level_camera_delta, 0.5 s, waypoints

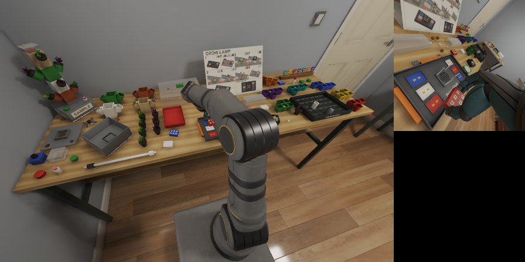R 72 485 512, -1 100 0, 92 1 39, 39, tips 13 15 104, 17 66 105, 3 67 105. Base. Camera 604, 0 74 67, 100 0 0

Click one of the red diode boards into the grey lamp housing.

R513568514500515500485t503538485i500472492m501484496
